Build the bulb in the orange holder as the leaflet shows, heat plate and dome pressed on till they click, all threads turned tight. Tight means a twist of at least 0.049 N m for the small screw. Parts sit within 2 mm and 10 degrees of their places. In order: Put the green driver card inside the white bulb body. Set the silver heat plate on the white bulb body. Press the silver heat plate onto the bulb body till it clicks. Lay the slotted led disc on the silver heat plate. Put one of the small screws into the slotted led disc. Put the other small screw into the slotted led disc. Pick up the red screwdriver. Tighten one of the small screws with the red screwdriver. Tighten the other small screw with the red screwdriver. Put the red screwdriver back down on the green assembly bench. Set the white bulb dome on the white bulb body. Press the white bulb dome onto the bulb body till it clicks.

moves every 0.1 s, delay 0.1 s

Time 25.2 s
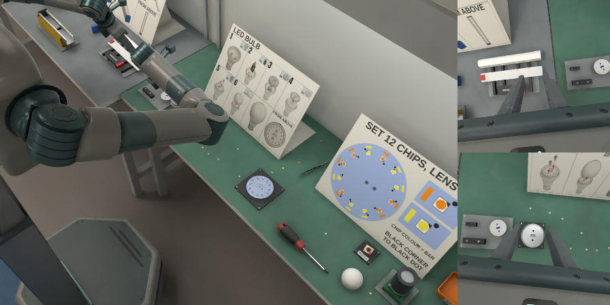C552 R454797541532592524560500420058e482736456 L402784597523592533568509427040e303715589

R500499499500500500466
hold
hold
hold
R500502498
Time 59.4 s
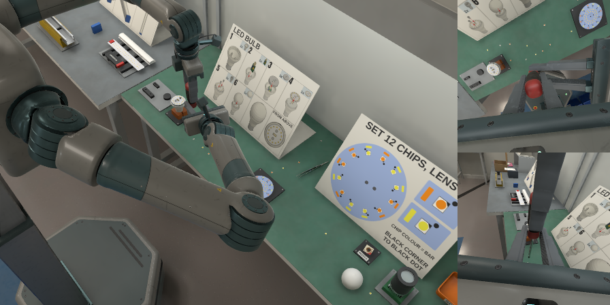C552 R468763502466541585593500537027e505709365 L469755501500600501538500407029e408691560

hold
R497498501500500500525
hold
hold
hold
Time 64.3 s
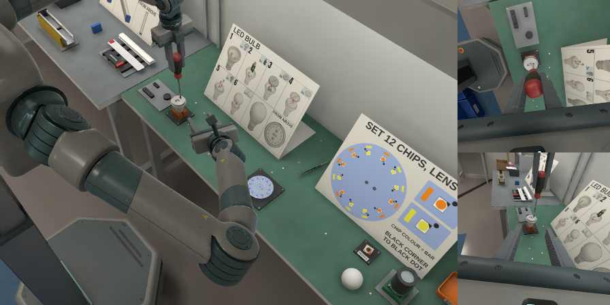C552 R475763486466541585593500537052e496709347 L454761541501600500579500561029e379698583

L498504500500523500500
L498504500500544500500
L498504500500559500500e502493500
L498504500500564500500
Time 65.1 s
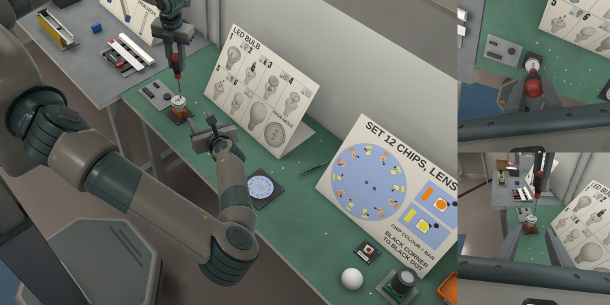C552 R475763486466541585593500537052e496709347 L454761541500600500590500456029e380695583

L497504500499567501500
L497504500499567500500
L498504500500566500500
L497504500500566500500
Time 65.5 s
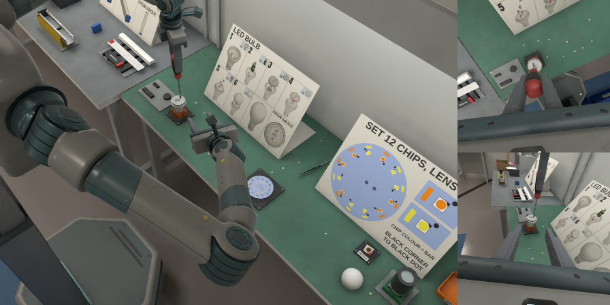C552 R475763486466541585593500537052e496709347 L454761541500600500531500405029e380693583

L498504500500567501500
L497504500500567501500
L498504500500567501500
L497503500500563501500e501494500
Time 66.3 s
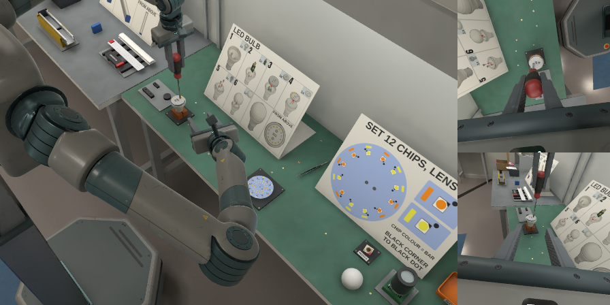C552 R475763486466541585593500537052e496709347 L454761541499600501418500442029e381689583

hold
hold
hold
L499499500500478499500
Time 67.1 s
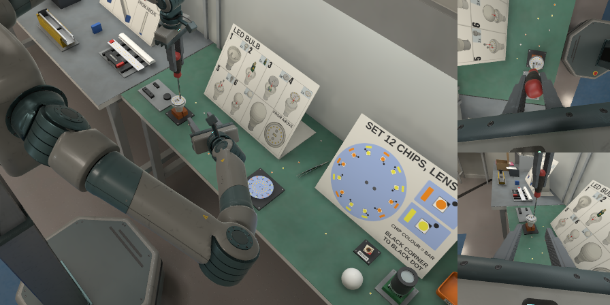C552 R475763486466541585593500537052e496709347 L454760541499600500456500410029e380690583

L499499500500434499500
L499499500500434499500
L498499500500434499500
L498499500500434500500
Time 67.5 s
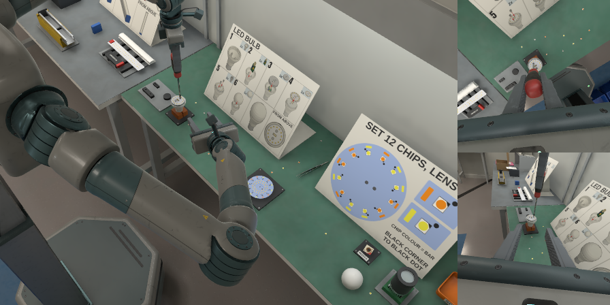C552 R475763486466541585593500537052e496709347 L454760541500600500533500406029e380692583

L498499500500434500500e501503499
L499499500500434500500
L499499499500434500500
L499499500500434500500
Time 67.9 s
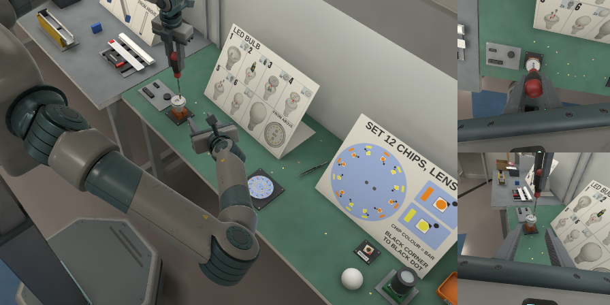C552 R475763486466541585593500537052e496709347 L454760541500600499591500458029e380693583

L498499500500435500500
L498499500500435500500
L498500500500438500500
L499503500500456500500
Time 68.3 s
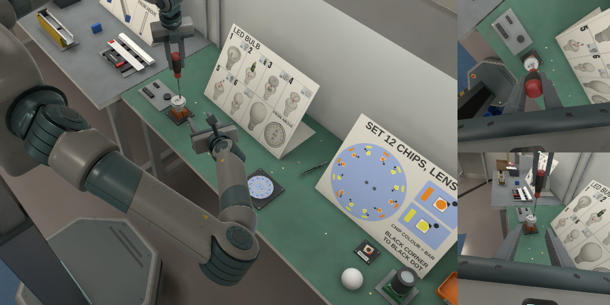C552 R475763486466541585593500537052e496709347 L454760541500600499594500535029e379695583

L499508500500481500500
L499507500500515500500e502500499
L498504500500543500500e501496500
L498504500500561500500e501496500
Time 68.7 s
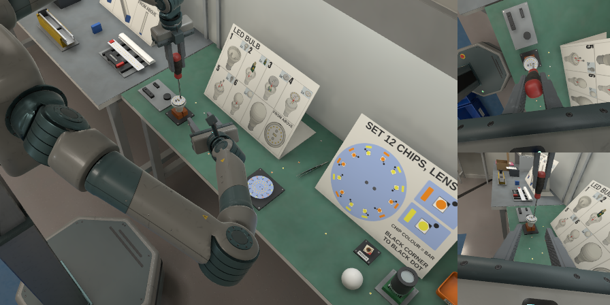C552 R475763486466541585593500537052e496709347 L454761541501600500587499549029e379697583

L498504500500567500500e501496500
L498504500500569500500
L497504500500569500500
L497504500500570501500
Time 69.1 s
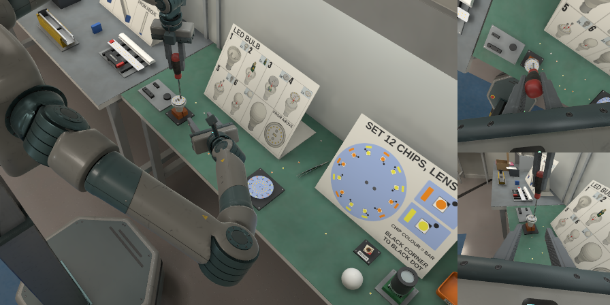C552 R475763486466541585593500537052e496709348 L454761541501600500596499473029e380694583

L497504500500570501500
L498504500500570501500
L498504500499571501500
L498504500499572501500
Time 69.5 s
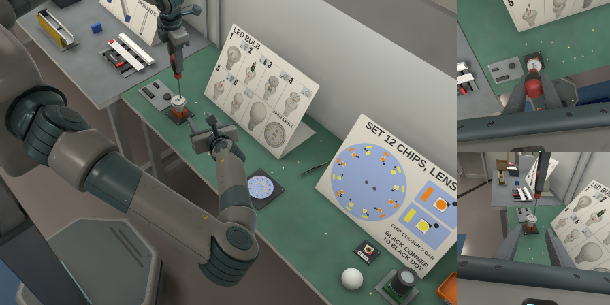C552 R475763486466541585593500537052e496709347 L454761541500600500545500411029e380692583

L497504500499573501500
L497504500500573500500
L497504500500573500500e501494500
L497504500500573501500e502496499
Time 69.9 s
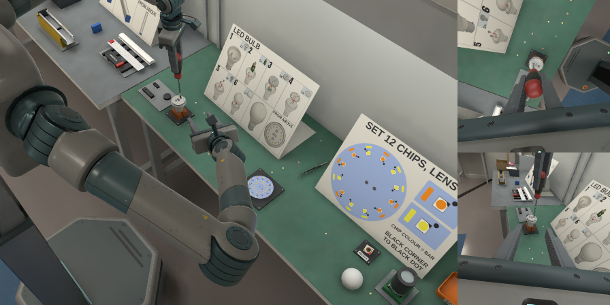C552 R475763486466541585593500537052e496709347 L454762541500600501461501408029e380691583

L498504500500573501500e502497499
L498504501500573501500e502498499
L498504501500573501500
L497504501500573501500
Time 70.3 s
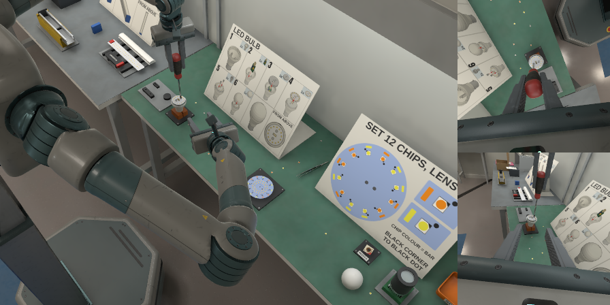C552 R475763486466541585593500537052e496709348 L454762541500600501405500470029e381689583

L497504500500573501500
L498504500500572501500
L498504500500571501500
L498502501500558501500
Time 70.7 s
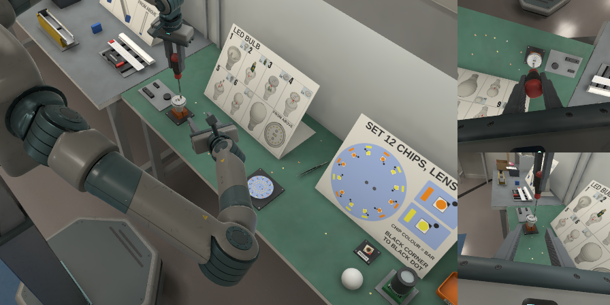C552 R475763486466541585593500537052e496709347 L454762541500600501415500553029e380688583

L498497501
L497495501
L498495500
hold
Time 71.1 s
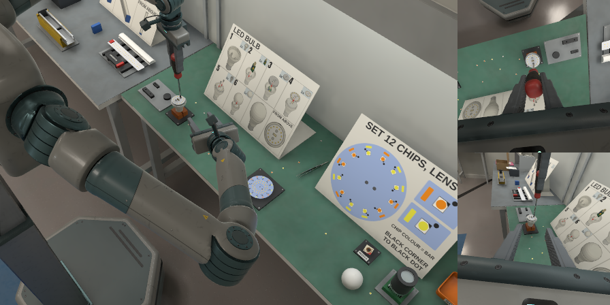C552 R475763486466541585593500537052e496709347 L454761541500600501442499582029e380687583

L498497499
hold
hold
hold
L498499501500476499500
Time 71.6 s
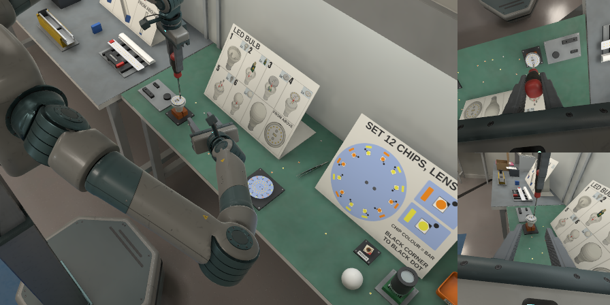C552 R475763486466541585593500537052e496709347 L454760541500600501443499582029e380686583

L498499500500452499500
L498499500500435499500e500501500
L499499500499430500500
L499499500499429500500
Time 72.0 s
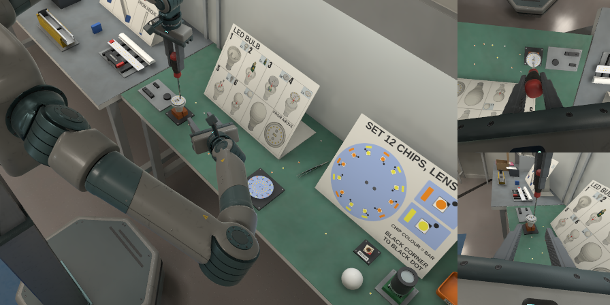C552 R475763486466541585593500537052e496709347 L454760541500600501413499549029e380687583

L499499500500429500500
L499499500500429499500
L499499500500428499500
L498499500500428499500
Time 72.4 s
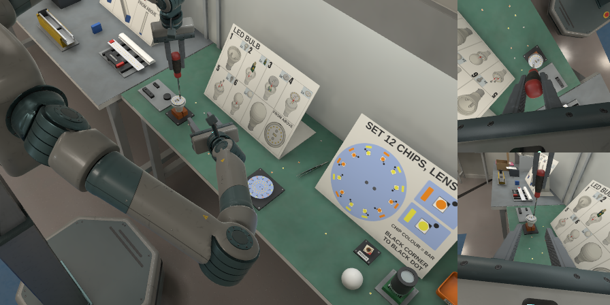C552 R475763486466541585593500537052e496709347 L454760541499600501406500466029e381688583

L498499500500428500500e501503499
L499499500500429500500
L499499500500429500500
L499499500500429500500
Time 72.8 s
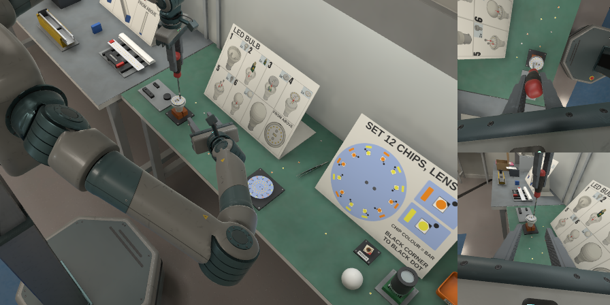C552 R475763486466541585593500537052e496709347 L454760541499600500465500406029e380689583

L499499500500428500500
L498499500500429500500e500502500
L498499500500431500500
L498499500501432500500
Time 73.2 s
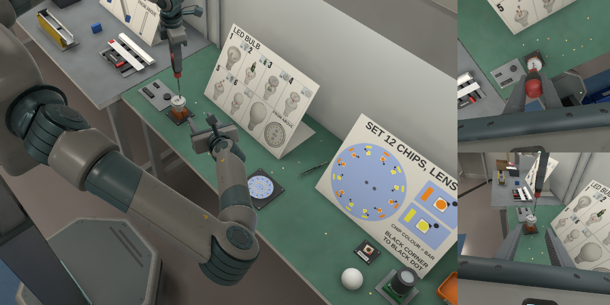C552 R475763486466541585593500537052e496709347 L454760541499600499548499412029e380691583

L499499500501432500500
L499499500500432500500
L499499500500432499500
L498499500500432499500
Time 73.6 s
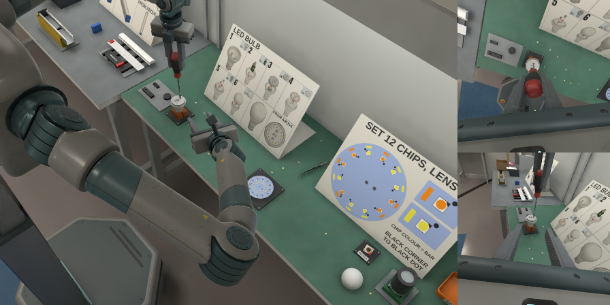C552 R475763486466541585593500537052e496709347 L454760541500600499597500475029e380692583

L498499500500432500500
L498502500500446500500
L499506499500468500500
L499508499500501500500e503502498
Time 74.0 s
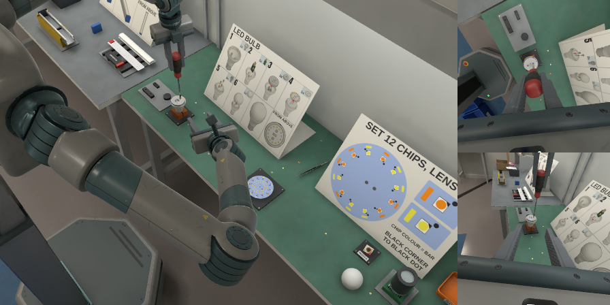C552 R475763486466541585593500537052e496709347 L454761541501600500586499551029e379694583

L499505500500533500500
L498504500500555500500
L498504500500566500500
L498504500500569501500
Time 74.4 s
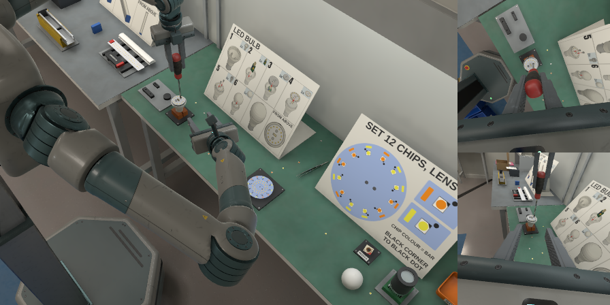C552 R475763485466540585593500537052e496709347 L454762541501600500595499531029e380693583

L498504500499570501500
L497504500499570501500
L497504500499569500500
L497504500500569500500e501496500
